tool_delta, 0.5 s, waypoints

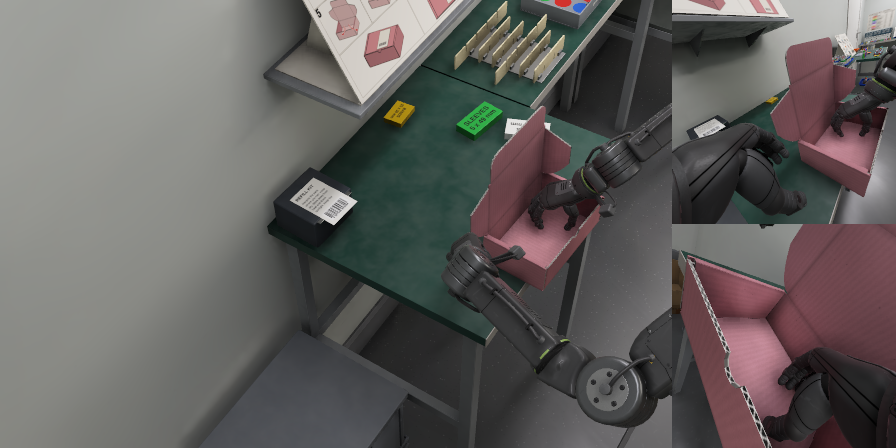R 327 1420 1185, 0 100 0, -98 0 22, 40, tips 12 11 104, 17 62 104, 4 65 104, -11 68 102, -23 70 92. L 171 1303 1007, 42 88 22, 37 5 -93, 44, tips 13 -11 105, 18 -67 105, 3 -68 105, -11 -68 102, -23 -69 92. Base. Camera 2234, -6 76 65, 100 8 0

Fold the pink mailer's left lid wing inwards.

R498500508500500501502t501503500i500505501m500502501r500499500l500500500 L474437502512523474499t500500500i500501500m500501500r500501500l500500500 B500500500
